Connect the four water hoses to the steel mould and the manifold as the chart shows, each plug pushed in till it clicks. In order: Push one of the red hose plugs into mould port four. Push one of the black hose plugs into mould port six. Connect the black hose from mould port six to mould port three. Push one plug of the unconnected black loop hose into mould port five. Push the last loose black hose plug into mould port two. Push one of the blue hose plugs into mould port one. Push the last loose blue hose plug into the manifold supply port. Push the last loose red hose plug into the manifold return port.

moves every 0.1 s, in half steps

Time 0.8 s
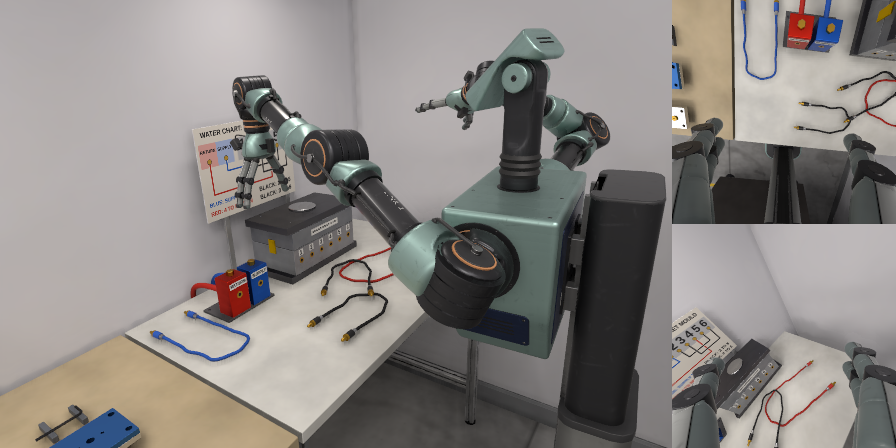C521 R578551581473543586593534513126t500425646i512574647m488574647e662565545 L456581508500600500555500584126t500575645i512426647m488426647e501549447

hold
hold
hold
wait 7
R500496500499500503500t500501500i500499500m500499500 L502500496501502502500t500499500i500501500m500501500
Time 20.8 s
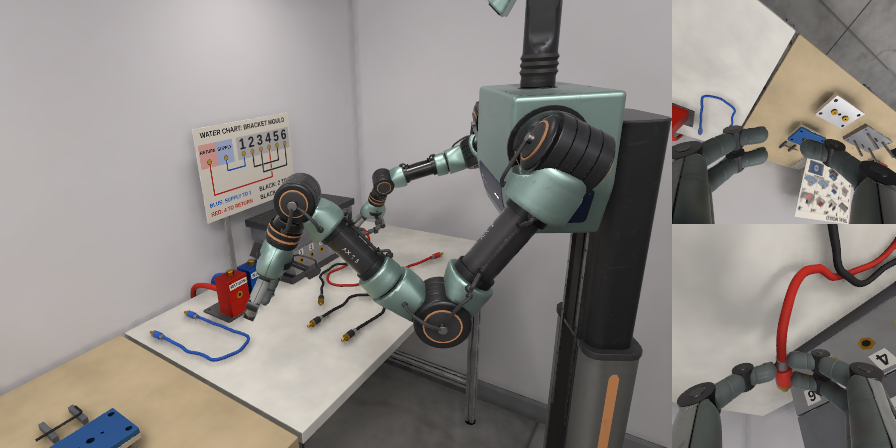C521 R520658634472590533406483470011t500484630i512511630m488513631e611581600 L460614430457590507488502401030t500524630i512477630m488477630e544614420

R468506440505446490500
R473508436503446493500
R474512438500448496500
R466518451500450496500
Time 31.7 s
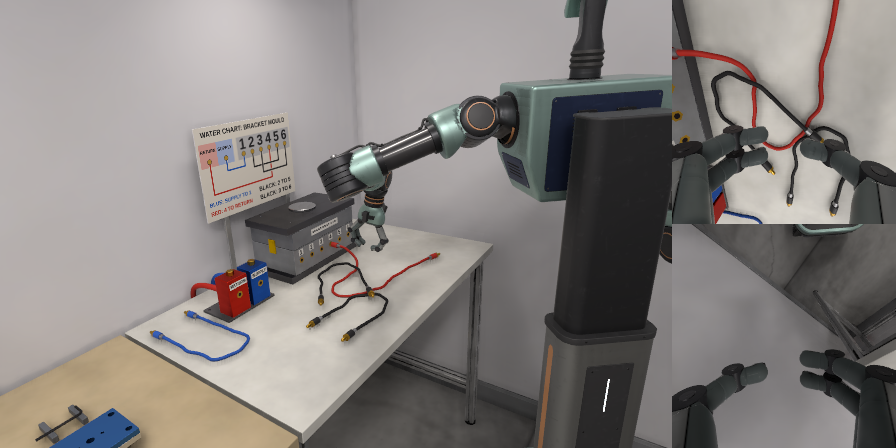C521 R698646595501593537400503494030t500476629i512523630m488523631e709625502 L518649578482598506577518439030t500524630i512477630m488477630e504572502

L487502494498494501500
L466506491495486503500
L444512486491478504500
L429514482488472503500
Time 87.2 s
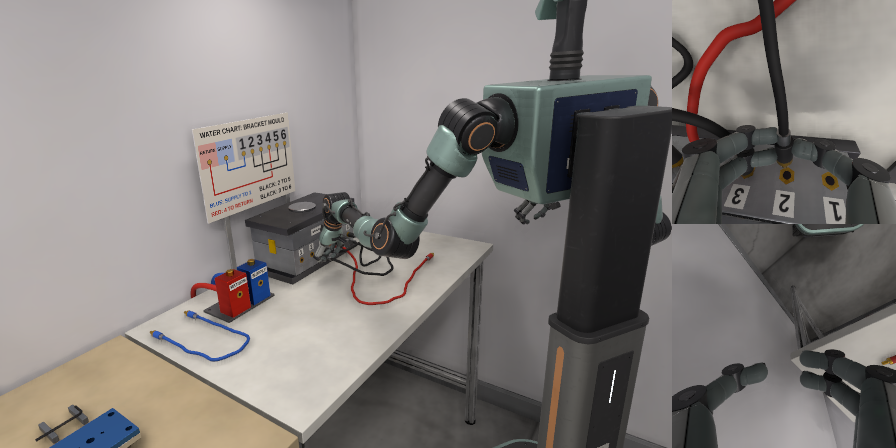C521 R659646612489593536407503464030t500476629i512523630m488523631e698625526 L484666599479592532435511424011t500515629i512488630m488486630e534615510

L474496512t500486491i500510495m500513493
L475494514
L482496512
L487498509
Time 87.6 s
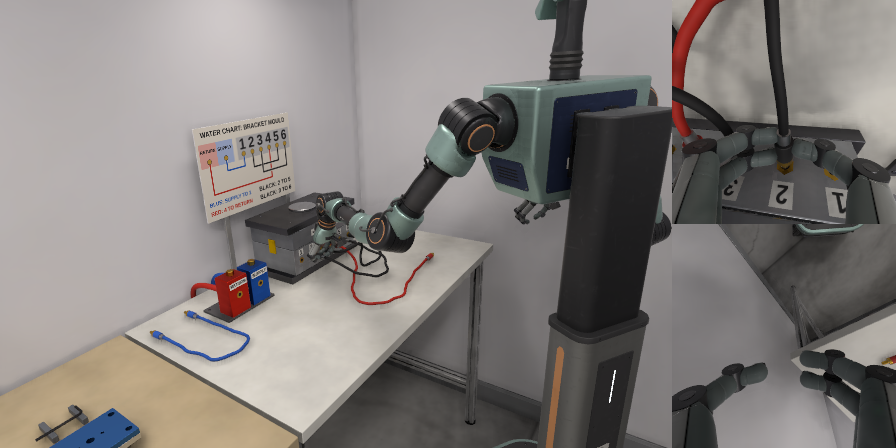C521 R659646612489593536407503464030t500476629i512523630m488523631e698625526 L479666602478592532435511425011t500515629i512488630m488486630e531613514

L487496509
L486496511t500485491i500512494
L483496514
L481496515
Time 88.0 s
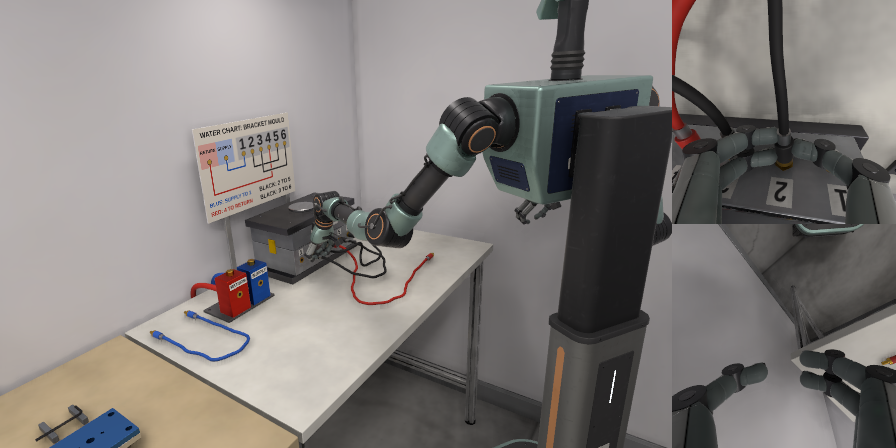C521 R660646611489593536407503464030t500476629i512523630m488523631e698625526 L477666604479593532435511425011t500515629i512488630m488486630e530611517

L478494517
L479494516
hold
L492494505
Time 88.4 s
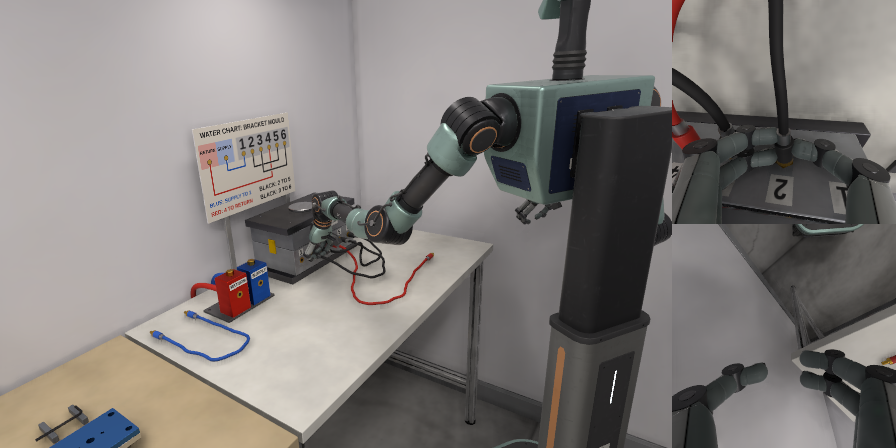C521 R660646611489593536407503464030t500476629i512523630m488523631e698625526 L476666605479592532435511425011t500515629i512488630m488486630e530610519

L498494501
L505496497
L508496495
hold
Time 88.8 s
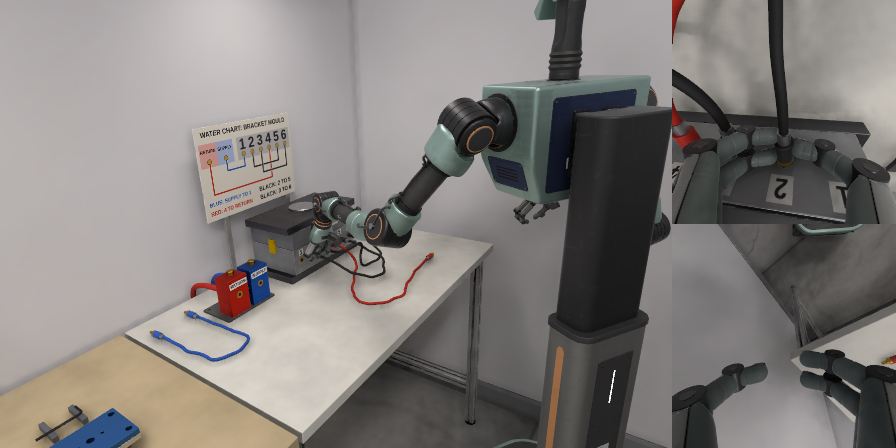C521 R659646612490593535407503464030t500476629i512523630m488523631e697625526 L476666604478592532435511425011t500515629i512488630m488486631e530611517

L507496496
hold
L507496496
Lt500489493i500509495m500510495
Lt500496498i500503499m500504499
Lt500501500i500499500m500499500
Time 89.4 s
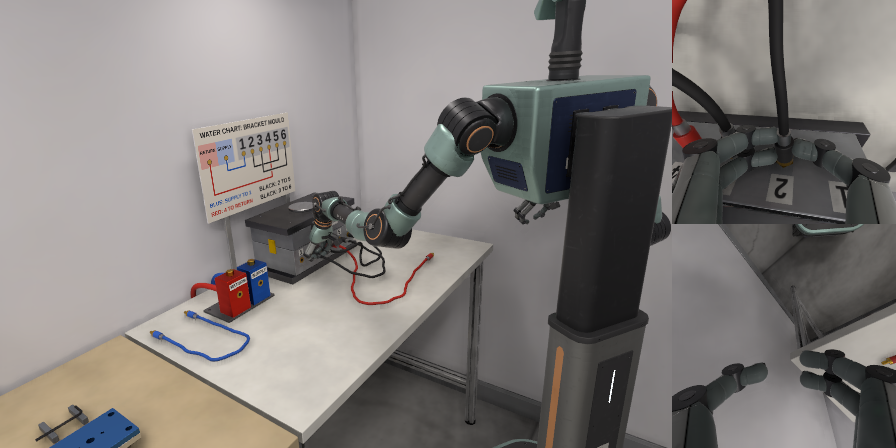C521 R659646612490593536407503464030t500476629i512523630m488523631e698625526 L476666604478592532435511425012t500516630i512488631m488487631e530611517

Lt500502500i500498500m500498500
Lt500503499i500497499m500496499
Lt500504500i500496500m500495500
Lt500508500i500491500m500492500
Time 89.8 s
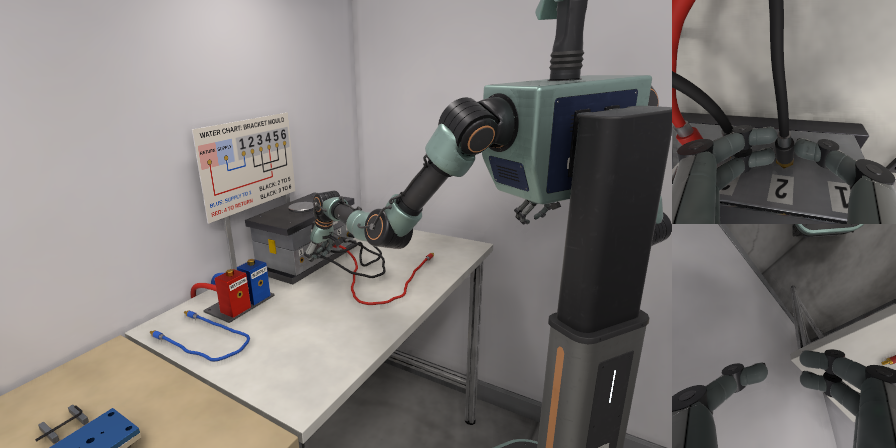C521 R659646612489593536407503464030t500476629i512523630m488523631e698625526 L477666604478592532435511425018t500519629i512484631m488483631e531611517

Lt500505500i500493500
hold
Li500498500
hold
hold
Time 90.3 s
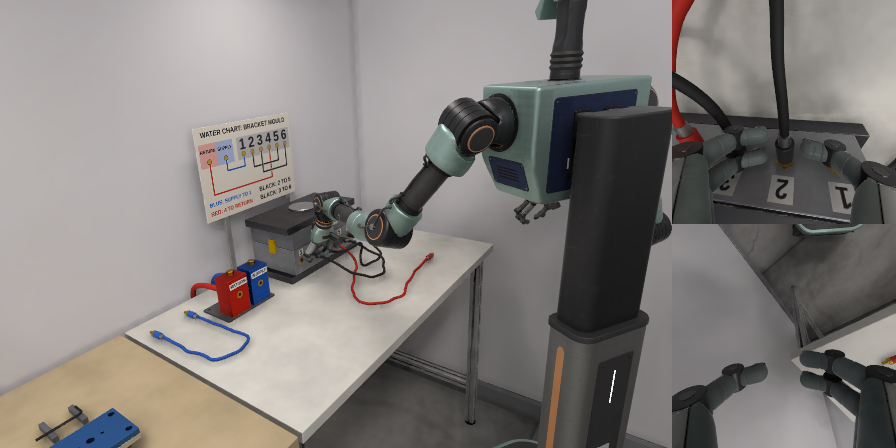C521 R659646612489593536407503464030t500476629i512523630m488523631e698625526 L477666604478592532435511425030t500524629i512477631m488477631e531611517

L502494496
L507478493
L516458487
L521432477
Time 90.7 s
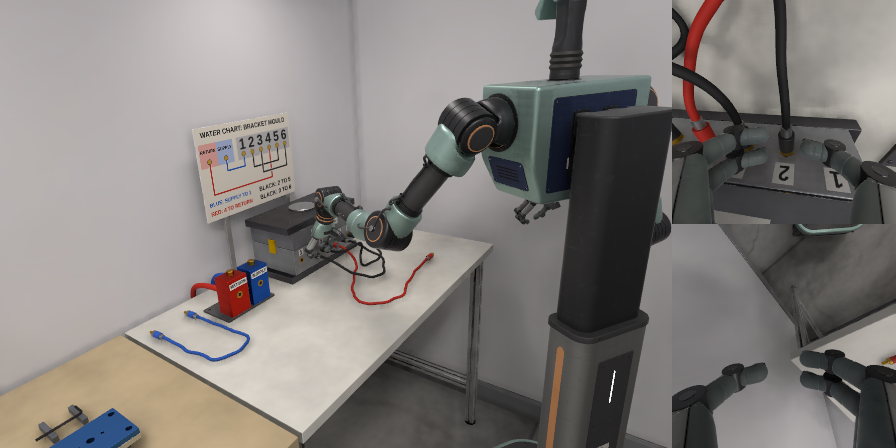C521 R659646612489593535407503464030t500476629i512523630m488523631e698625526 L478662603478592532435511425030t500524629i512477631m488477631e530612515

L523414466500496500500
L518404458501492502500
L511404450501488502500
L499408446501486502500
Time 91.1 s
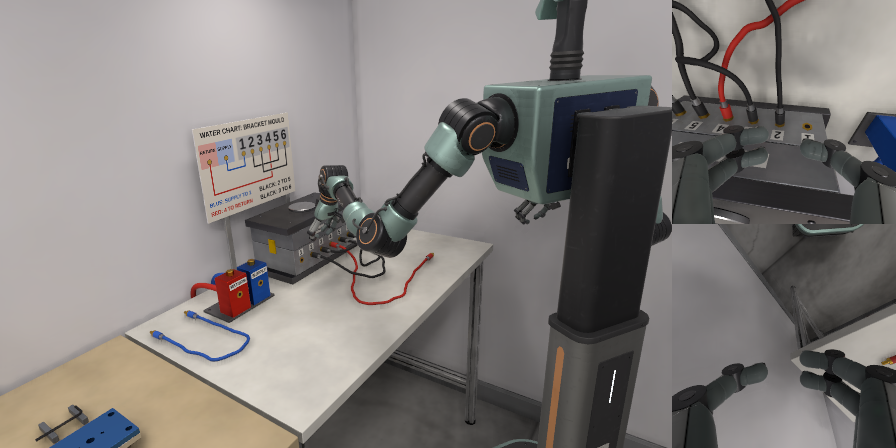C521 R659646612489593536407503464030t500476629i512523630m488523631e698625526 L482641593475591532440511421030t500524629i512477631m488477631e525611505

L486410445499486503500
L463420443499486503500
L443432444500486500500
L425444446500486500500
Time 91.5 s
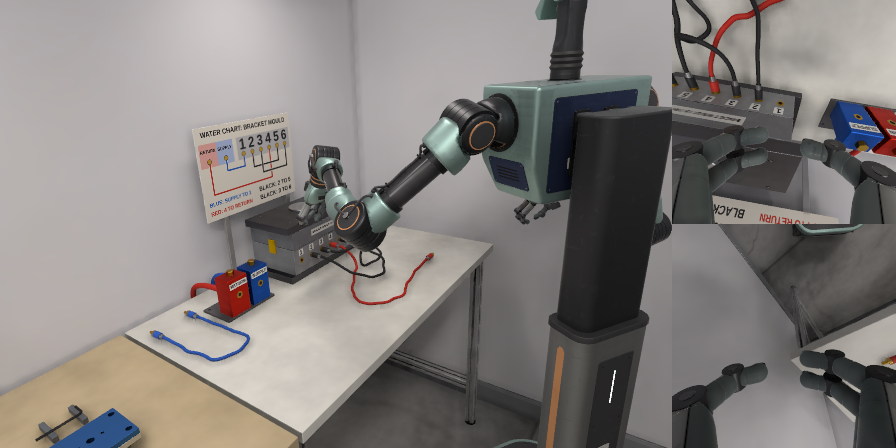C521 R659646612489593536407503464030t500476629i512523630m488523631e698625526 L472625582470591529448510415030t500524629i512477631m488477631e512600494

L418454451499488498500
L412458452499490498500
L411464455500490500500
L411468458498490501500
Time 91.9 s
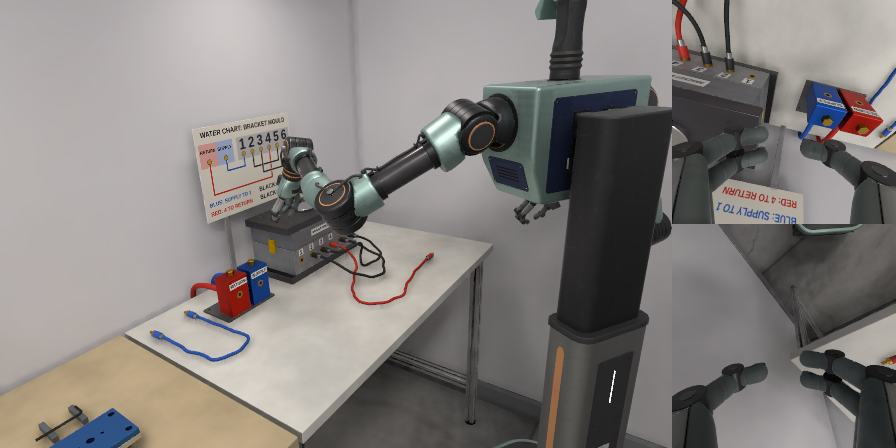C521 R659646612489593536407503464030t500476629i512523630m488523631e698625526 L452617572469591526455510411030t500524629i512477631m488477631e502585486

L409470459498490501500
L410474460497490499500
L410474460497490499500
L430480469
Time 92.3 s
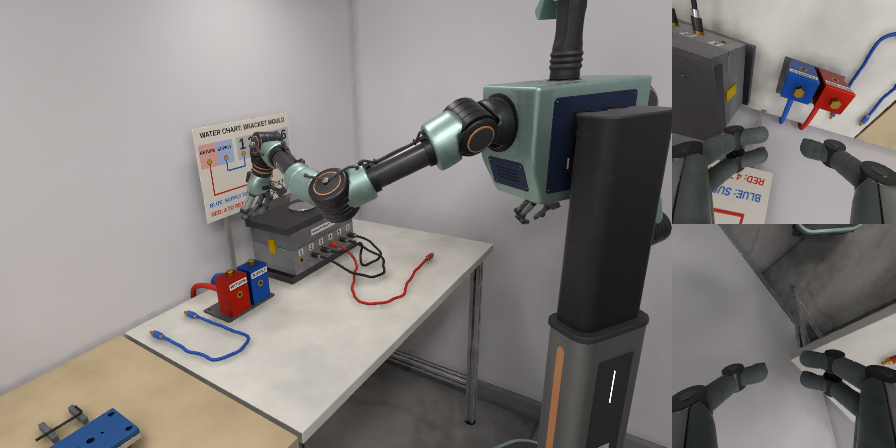C521 R659646612489593536407503464030t500476629i512523630m488523631e698625526 L433612564468592522462509408030t500524629i512477631m488477631e499579489

L453486478498496501500
L478492488
hold
hold
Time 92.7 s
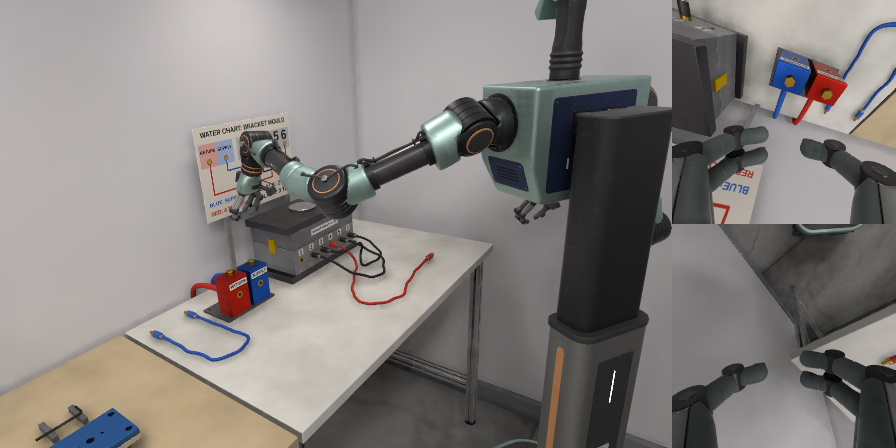C521 R659646612489593536407503464030t500476629i512523630m488523631e698625526 L428611562468592521463508408030t500524629i512477631m488477631e498578492

hold
hold
L502496499
hold
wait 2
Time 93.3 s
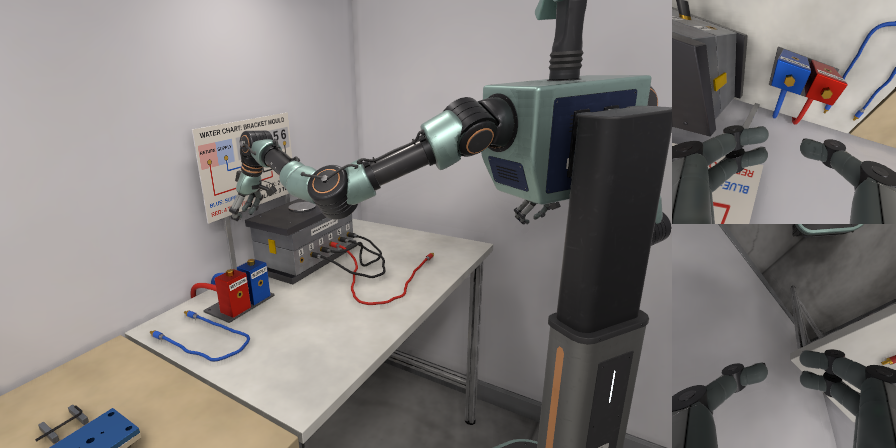C521 R659646612490593536407503464030t500476629i512523630m488523631e698625526 L428611562468592521463508408030t500524629i512477631m488477631e498578492

B499502499
L503496498 B494507497
B488514493
B482522488
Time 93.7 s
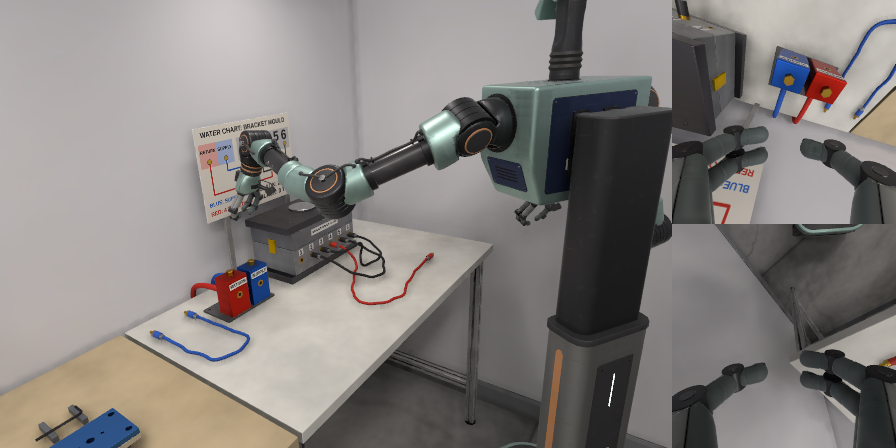C521 R659647608490593535406503466030t500476629i512523630m488523631e696625522 L427611561468592521461507408030t500524629i512477631m488477631e497578490

B477529484
B471536481
B467541478
B463547475
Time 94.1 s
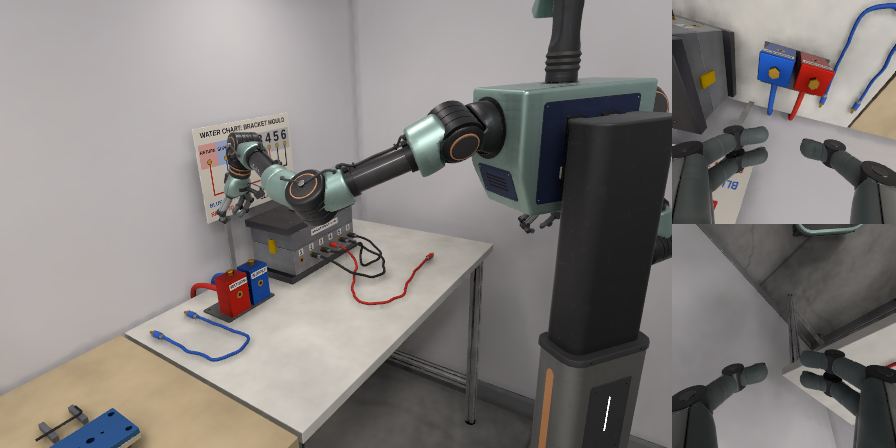C521 R655646588492593536404503471030t500476629i512523630m488523631e688625502 L420611555469592523456508411030t500524629i512477631m488477631e487578481

B462550473
B459553472
B458554471
B457554471
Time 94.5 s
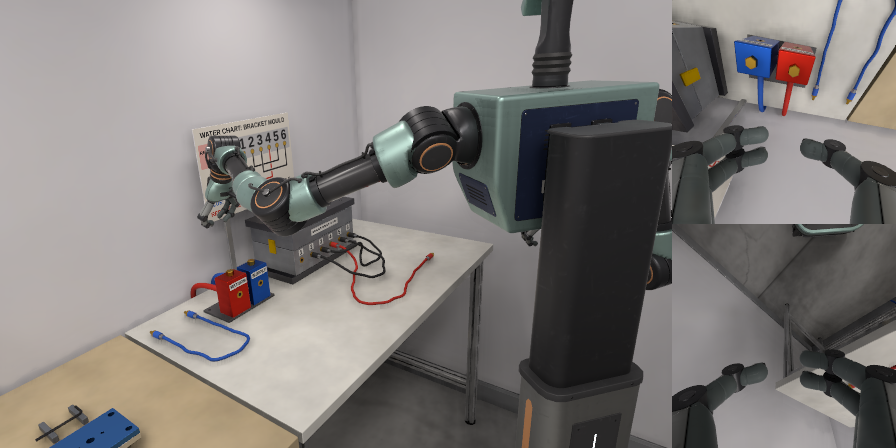C521 R647646561495593537402503480030t500476629i512523630m488523631e673625474 L410611548471592526448508415030t500524629i512477631m488477631e471578470

B457554471
B458553471
B461550473
B463547475
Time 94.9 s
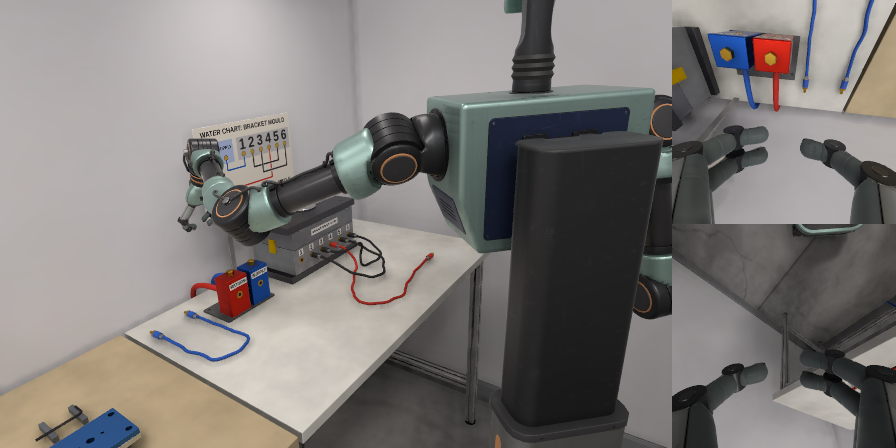C521 R637646535498593537401503488030t500476629i512523630m488523631e656625446 L400611542474592528441508419030t500524629i512477631m488477631e454578460

B467541478
B471537480
B477530484
B481524487
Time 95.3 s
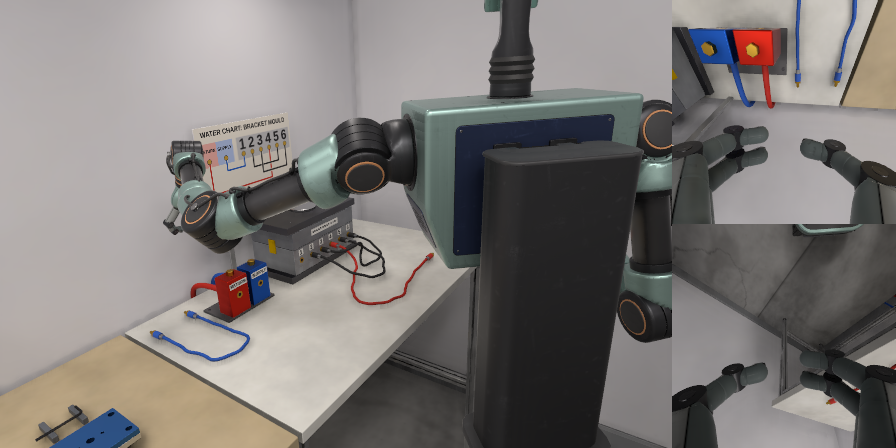C521 R629646519501593537400503493030t500476629i512523630m488523631e642625428 L393611539475592530437508423030t500524629i512477631m488477631e441578453

B488515492
B494507496
hold
hold
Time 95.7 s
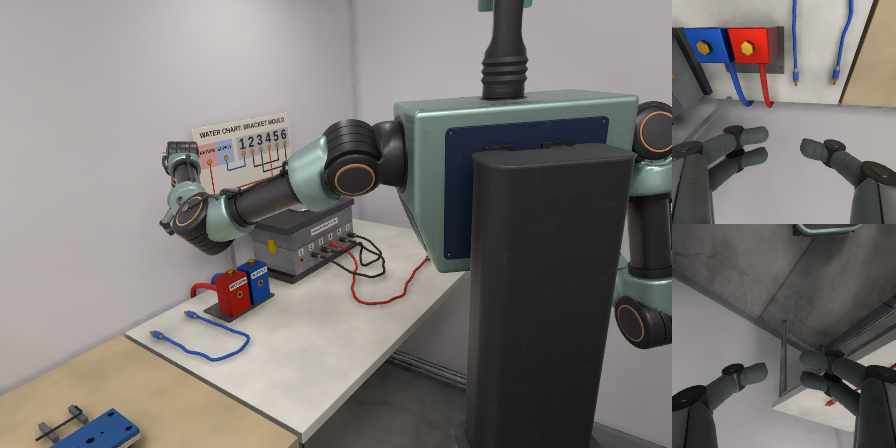C521 R628646516501593537400503494030t500476629i512523630m488523631e639625423 L392611539476592530436508423030t500524629i512477631m488477631e438578451

hold
hold
hold
hold
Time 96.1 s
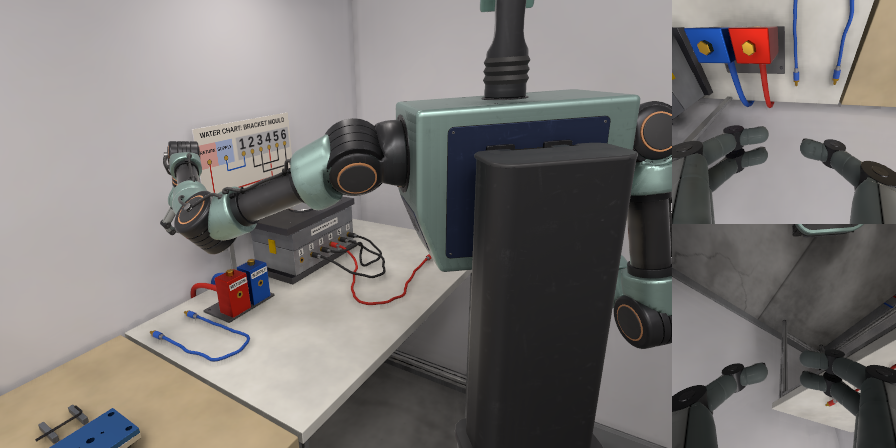C521 R628646516501593537400503494030t500476629i512523630m488523631e638625423 L392611539476592530436508423030t500524629i512477631m488477631e438578451

hold
hold
L504496500
R503504498 L503502498
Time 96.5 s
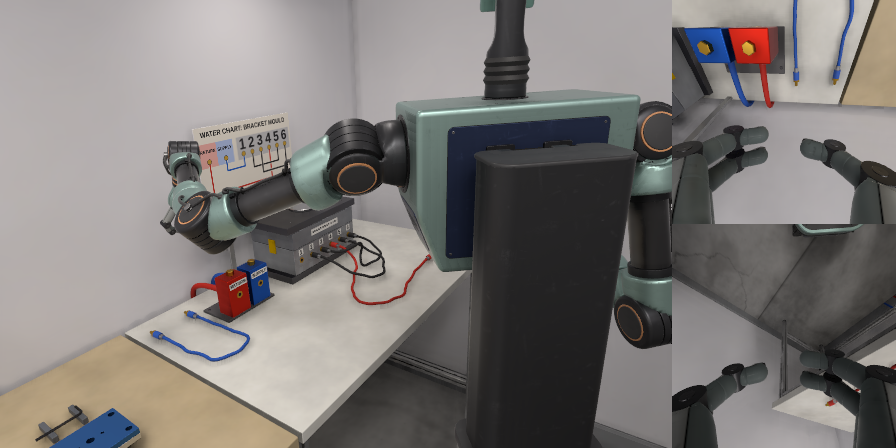C521 R628646516501593537400503494030t500476629i512523630m488523631e638625423 L392611539475592530436508423030t500524629i512477631m488477631e438578451

R501514497e497516499 L501512497e501516502
R501528497e497532502 L500526496e501532502
R501540497e498544501 L502540496e501544502
R502550499e499544498 L503550498e502548499
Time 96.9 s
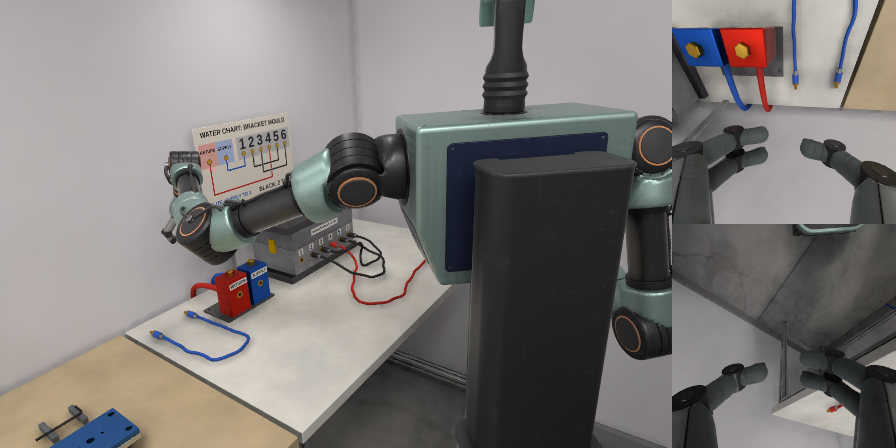C521 R628654516501593537400503494030t500476629i512523630m488523631e638630422 L392618539476592530436508423030t500524629i512477631m488477631e438583451

R503550498e498544497 L504548500e503548501
R503546498e499542498 L503544498e501544502
R502542499e498542501 L502538496e501542502
R502542499e498542501 L502540496e501542502
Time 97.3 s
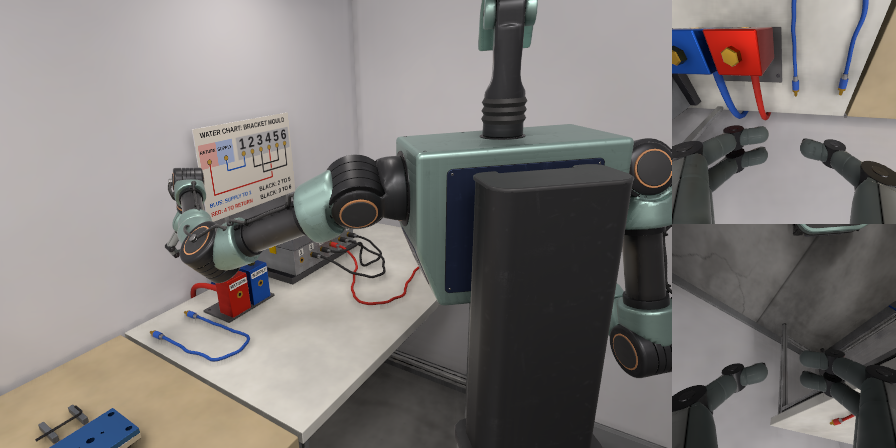C521 R628664516501593537400503494030t500476629i512523630m488523631e638639422 L392629539476592530436508423030t500524629i512477631m488477631e438593451

R502540499e499542503 L502538499e501542502
R503538498e501540502 L502536499e502542503
R503540498e501542502 L503536498e501542502
R502540499e499542503 L503536498e501542502
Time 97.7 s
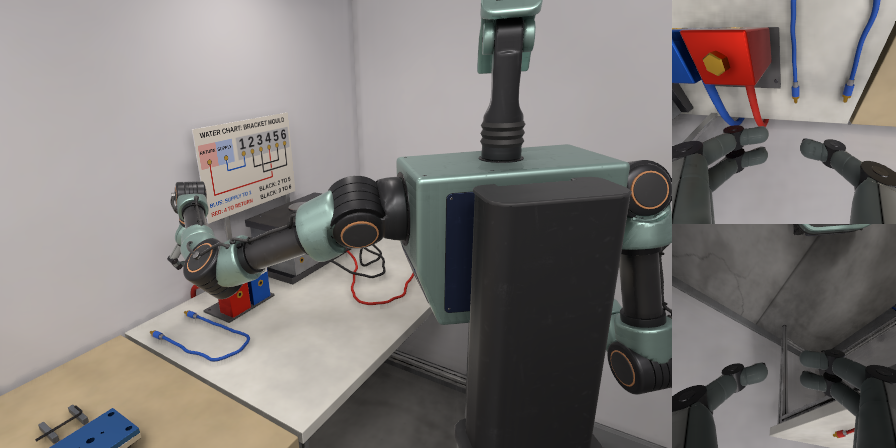C521 R628673516501593537400503494030t500476629i512523630m488523631e638648422 L392637539476592530436508423030t500524629i512477631m488477631e438602451

R502532499e499542506 L502530496e499540503
R501518497e501536509 L501518497e500532504
L502504499
hold
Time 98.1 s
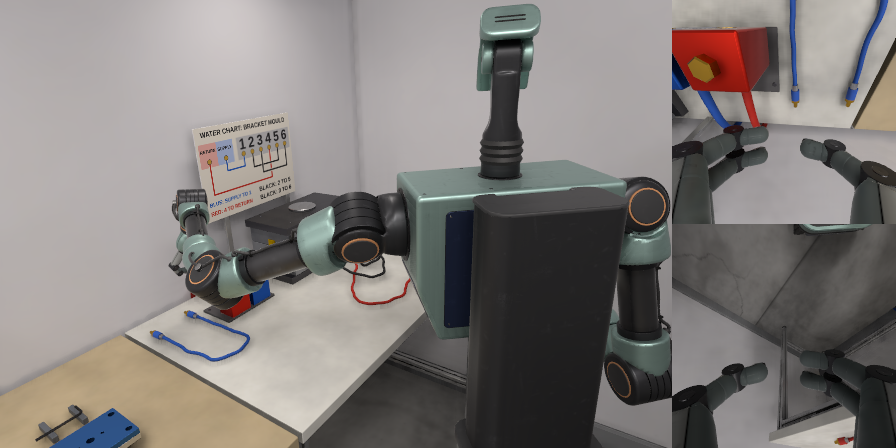C521 R628676516501593537400503494030t500476629i512523630m488523631e638656423 L392641539476592530436508423030t500524629i512477631m488477631e438608451

R503500498
R503502498
hold
L501504497
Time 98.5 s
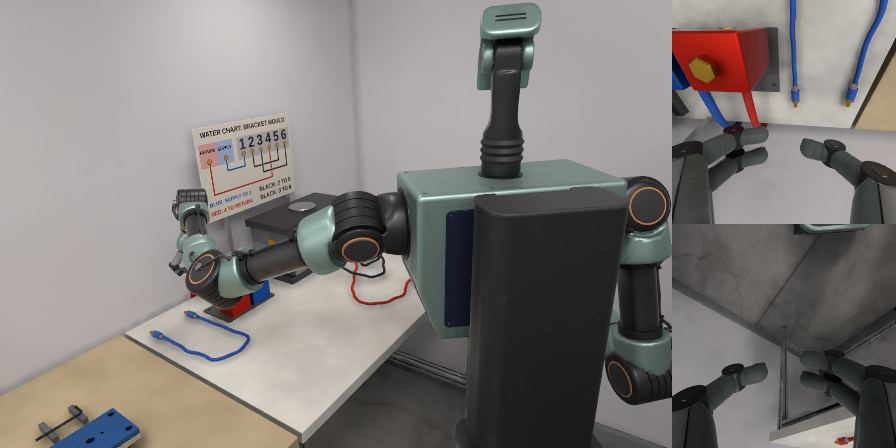C521 R628676516501593537400503494030t500476629i512523630m488523631e638655423 L392641539476592530436508423030t500524629i512477631m488477631e438608451

L494514499
L488528500501498497500
L482546502500498496500
L479560501
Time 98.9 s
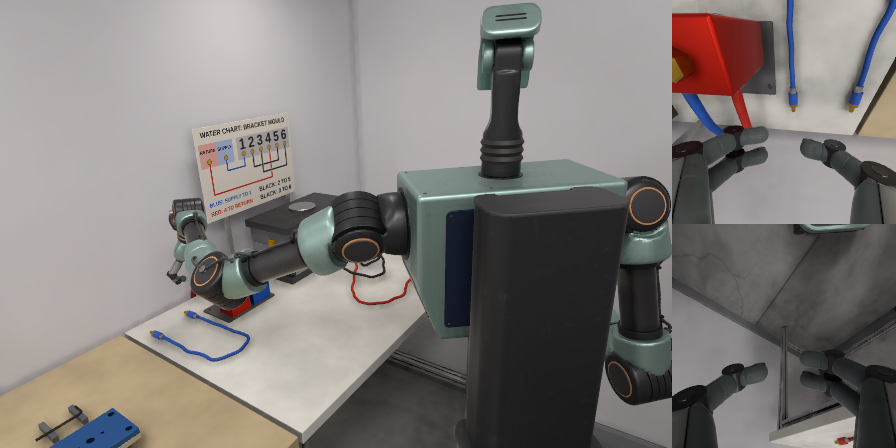C521 R628676516501593537400503494030t500476629i512523630m488523631e638655423 L389649539478593529437509423030t500524629i512477631m488477631e440610453

L482564502501500497500
L486566500501498497500
L493566500501498497500
L497560499
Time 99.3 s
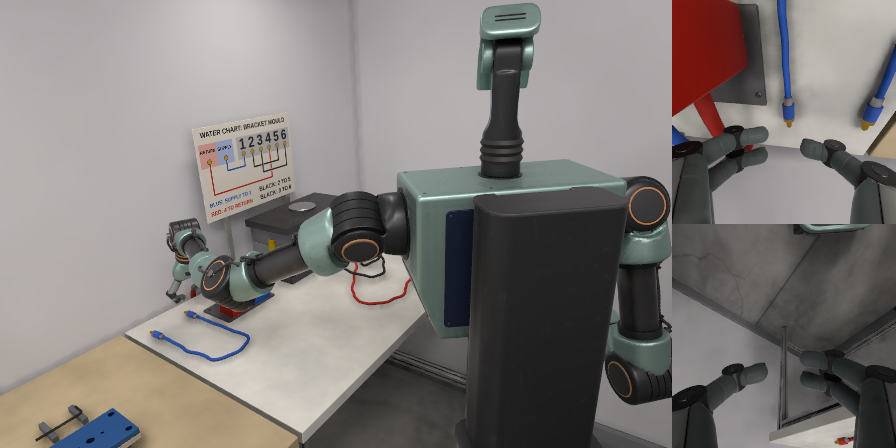C521 R628676516501593537400503494030t500476629i512523630m488523631e638655423 L386664540480593529438511422030t500524629i512477631m488477631e443614457

L502544499
L503526498
L505512497
L502504496
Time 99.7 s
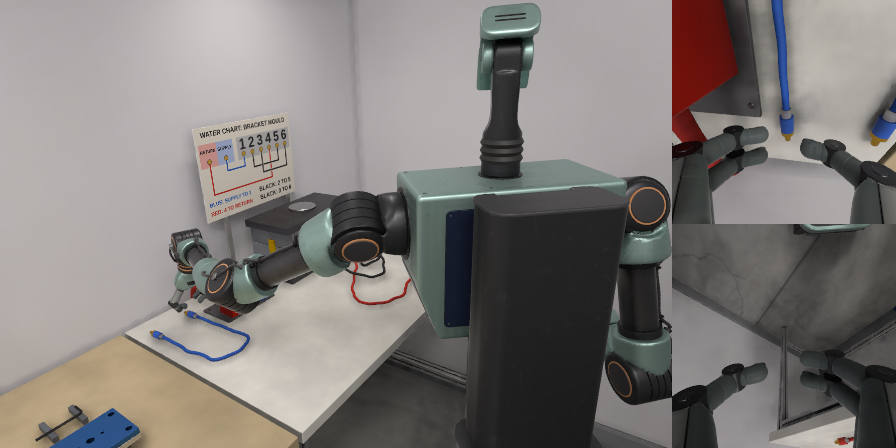C521 R628676516501593537400503494030t500476629i512523630m488523631e638655423 L386670540479593529438511422030t500524629i512477631m488477631e445616458

hold
hold
hold
L498506501
L497518502
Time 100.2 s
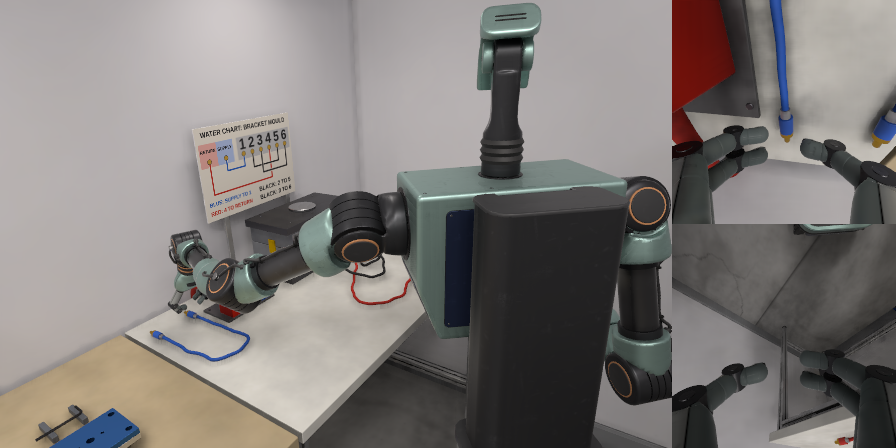C521 R628676516501593537400503494030t500476629i512523630m488523631e638655423 L386672540479593529438511422030t500524629i512477631m488477631e445616458

L499532503
L499542503t500497500i500503500m500503500
L500536500t500496499i500502499m500503499
L501526497t500497500i500502500m500503500
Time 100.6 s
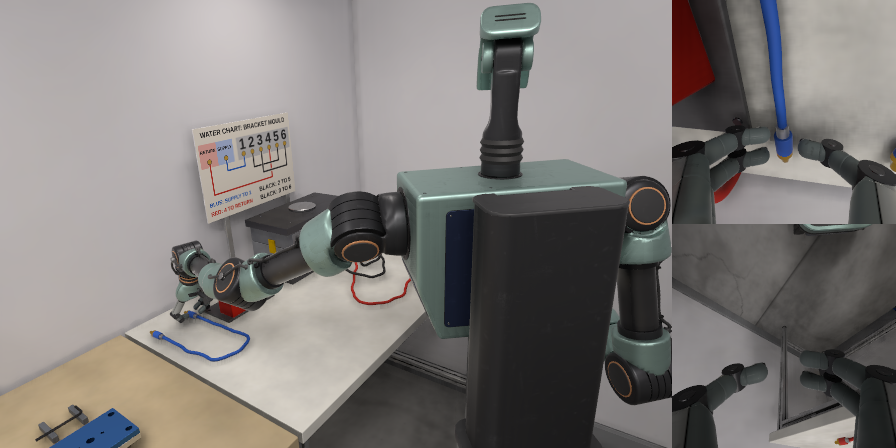C521 R628676516501593537400503494030t500476629i512523630m488523631e638655423 L385680541480593529438511422025t500521629i512479630m488479631e447617462

L502512496t500497499i500503499m500503499
Lt500500501i500501500m500501500
Lt500499499i500502499m500502499
L502496499t500498500i500503500m500504500
Lt500496500i500504500
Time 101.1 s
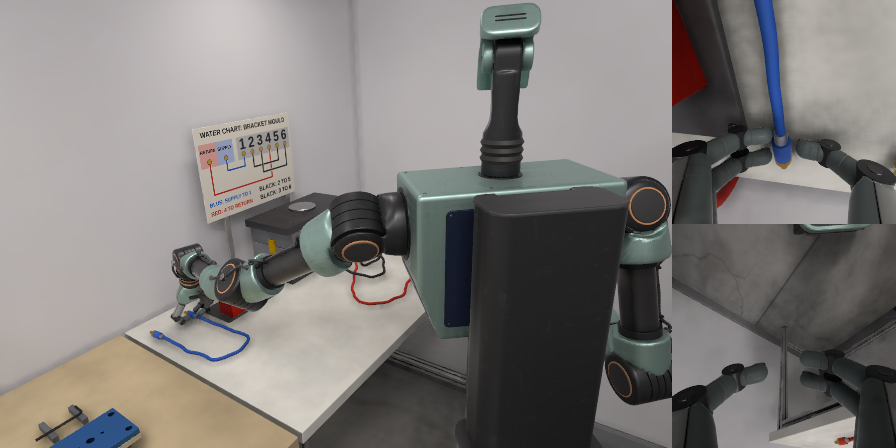C521 R628676516501593537400503494030t500476629i512523630m488523631e638655423 L385681540479593529438511422021t500520629i512481630m488482630e448618462

Li500504501m500504501
Lt500497501i500504501m500504501
Lt500497500i500504500m500505500
Lt500501500i500501500m500501500
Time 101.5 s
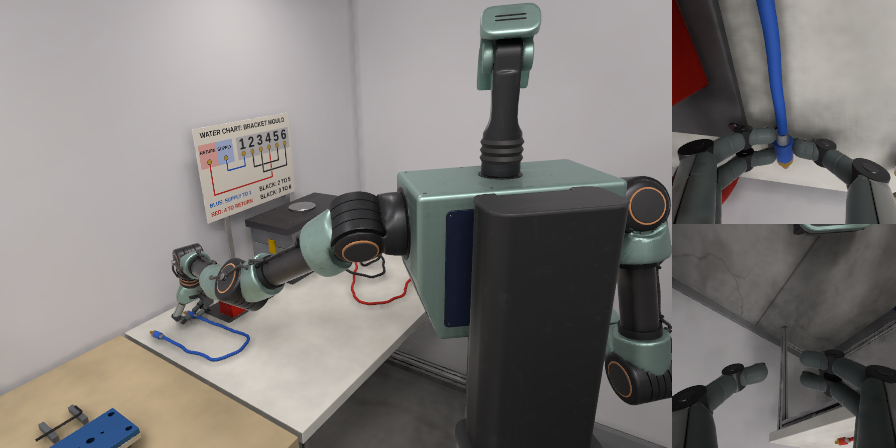C521 R628676516501593537400503494030t500476629i512523630m488523631e638655423 L385681541479593529438511422014t500516630i512485631m488486631e448617462

Lt500496497i500504498m500504498
Lt500490493i500508495m500508495
Lt500486491i500511493m500511493
Lt500487492i500510494
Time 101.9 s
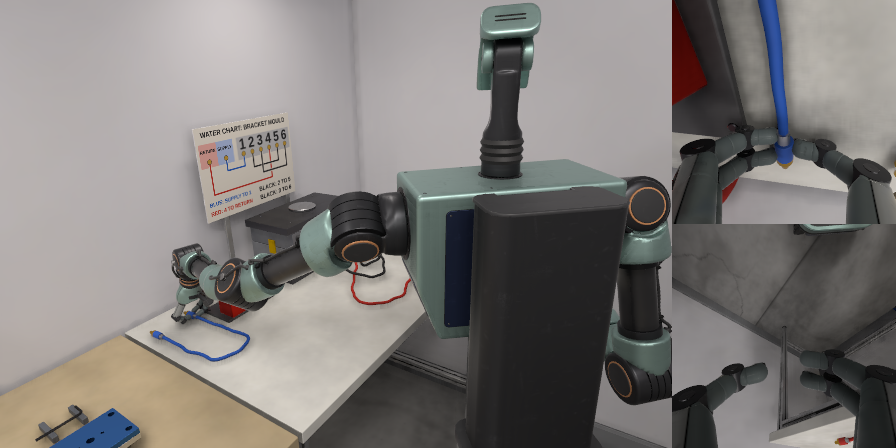C521 R628676516501593537400503494030t500476629i512523630m488523631e638655423 L385681541479593529438511422012t500516629i512487630m488486630e448617462

Lt500486492i500510495m500512494
hold
hold
L502482499m500513493
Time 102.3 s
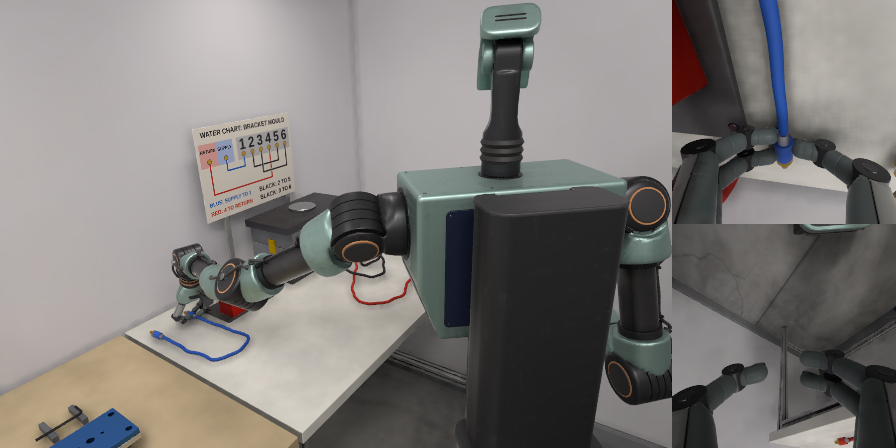C521 R628676516501593537400503494030t500476629i512523630m488523631e638655423 L385681541479593529438511422012t500515629i512487630m488486631e448617462

L502462499
L501440497
L502424496
L503412498
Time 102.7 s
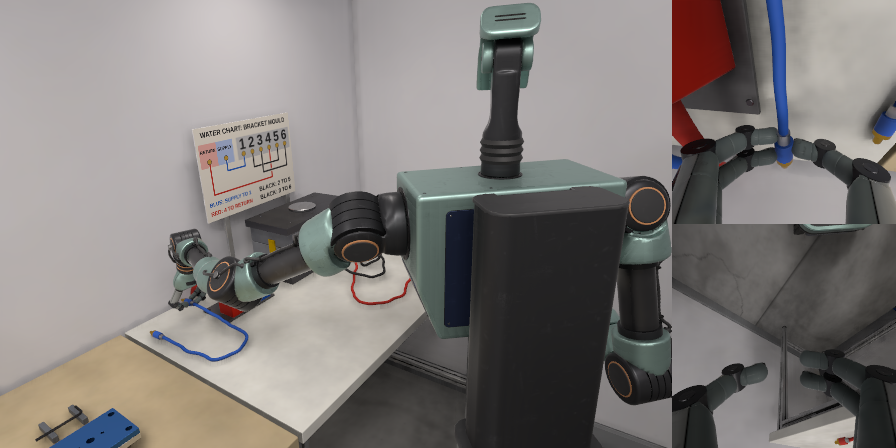C521 R628676516501593537400503494030t500476629i512523630m488523631e638655423 L385668541479593529438510422012t500515629i512487630m488486631e445615460

L503406498
L502410499
L502416499
L503434498
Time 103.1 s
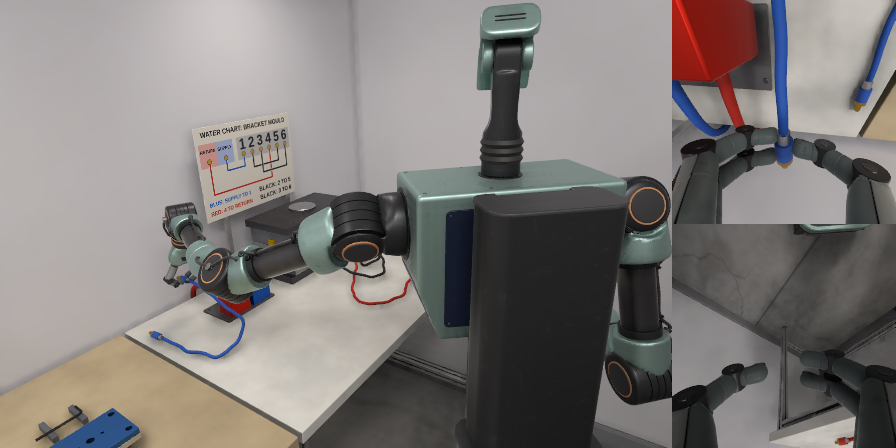C521 R628676516501593537400503494030t500476629i512523630m488523631e638655423 L385650541479593529438510422012t500515629i512487630m488486631e442610459

L502454496
L502474499
hold
hold
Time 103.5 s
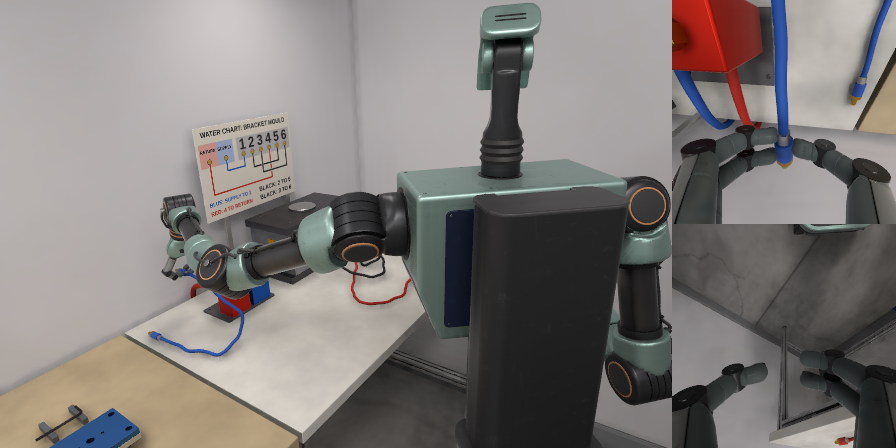C521 R628676516501593537400503494030t500476629i512523630m488523631e638655423 L385646541479593529438511422012t500515629i512487630m488486631e441608459

hold
hold
hold
hold
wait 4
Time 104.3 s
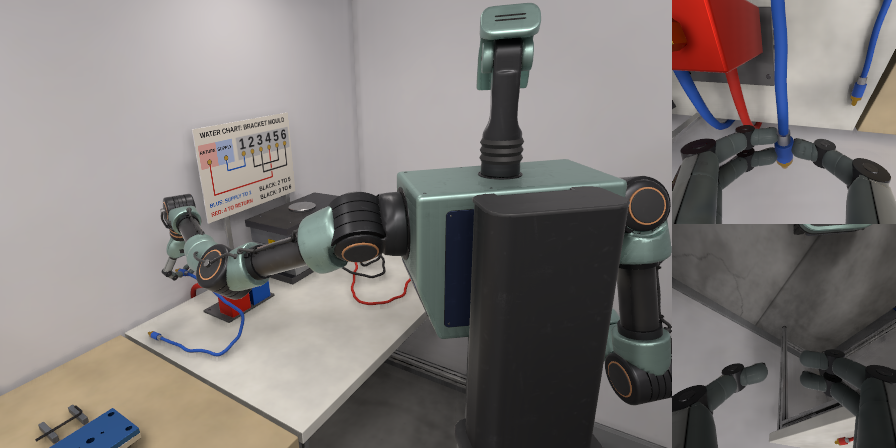C521 R628676516501593537400503494030t500476629i512523630m488523631e638655423 L385646541479593529438511422012t500515629i512487630m488486631e441608459

hold
hold
hold
hold
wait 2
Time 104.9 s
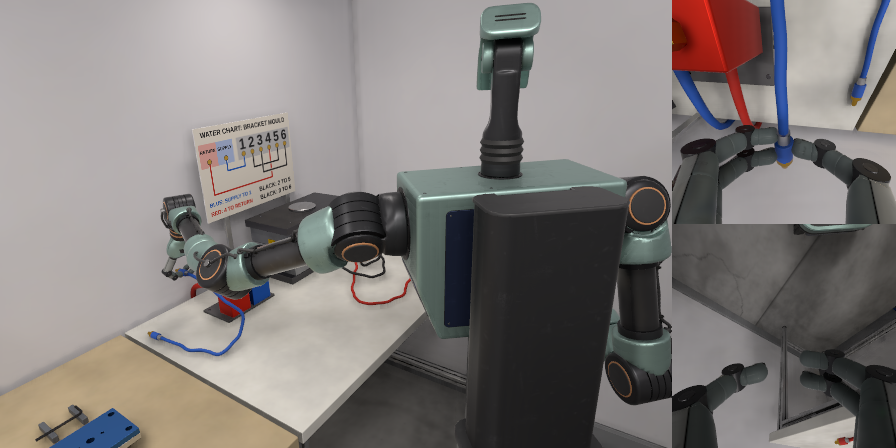C521 R628676516501593537400503494030t500476629i512523630m488523631e638655423 L385646541479593529438511422012t500515629i512487630m488486631e441608459

hold
hold
hold
L520486494
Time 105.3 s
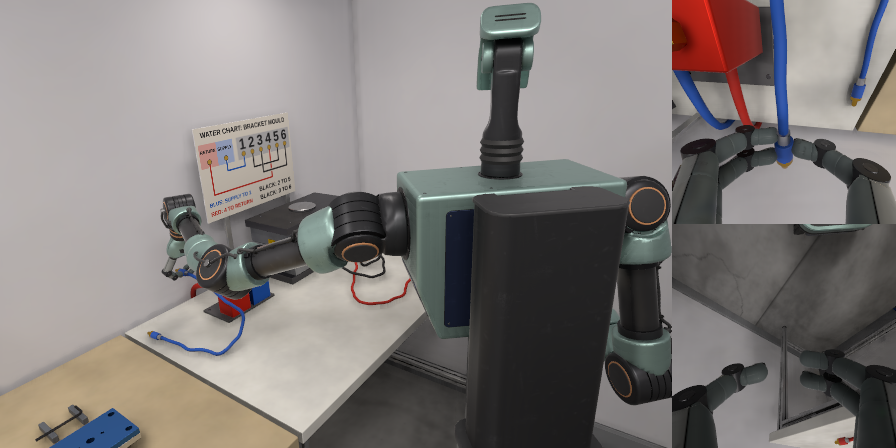C521 R628676516501593537400503494030t500476629i512523630m488523631e638655423 L385646541479593529438511422012t500515629i512487630m488486631e441608459

L541474490499500503500
L567464485500502504500
L586460482503504505500
L601462483
